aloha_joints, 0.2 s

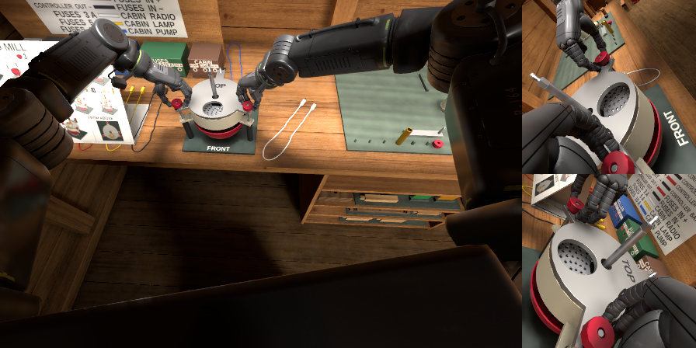R joints 99 25 -121 83 83 -30 29, 615 -55 981, 0 0 -100, 79 62 0, 17, tips 13 24 104, 19 62 105, 5 46 106, -8 34 54, -18 33 49. L joints 81 20 -90 33 125 -72 -80, 654 150 983, 0 1 -100, -9 100 1, 32, tips 12 -17 104, 20 -62 105, 5 -61 105, -8 -34 56, -18 -33 50. Torso joints 792. Base. Camera 125 -13 1445, 49 -7 -87, -15 -99 0
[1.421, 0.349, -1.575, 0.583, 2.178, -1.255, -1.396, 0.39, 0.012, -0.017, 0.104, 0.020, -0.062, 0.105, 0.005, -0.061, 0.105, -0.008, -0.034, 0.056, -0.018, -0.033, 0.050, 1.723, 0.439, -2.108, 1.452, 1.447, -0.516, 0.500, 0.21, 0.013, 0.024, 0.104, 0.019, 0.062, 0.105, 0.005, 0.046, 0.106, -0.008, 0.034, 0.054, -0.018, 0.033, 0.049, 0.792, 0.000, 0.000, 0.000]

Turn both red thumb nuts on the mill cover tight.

[1.422, 0.365, -1.575, 0.610, 2.177, -1.248, -1.387, 0.38, 0.012, -0.018, 0.104, 0.020, -0.062, 0.105, 0.005, -0.061, 0.105, -0.008, -0.034, 0.056, -0.018, -0.033, 0.050, 1.724, 0.418, -2.088, 1.519, 1.171, -0.654, 0.969, 0.00, 0.015, 0.048, 0.094, 0.018, 0.054, 0.103, 0.004, 0.032, 0.098, -0.008, 0.034, 0.052, -0.017, 0.033, 0.048, 0.792, 0.000, 0.000, 0.000]
